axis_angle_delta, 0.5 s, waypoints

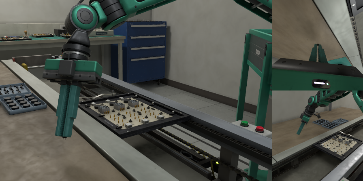R 627 -789 61, 47 -1 -88, 1 100 0, 7. Camera 1158 -516 322, -94 -19 -27, -20 98 1

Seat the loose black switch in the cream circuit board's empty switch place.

position: -16.4 8.2 2.3; rotation: 0.01 -0.01 1.00 21.3; gripper: 0.6
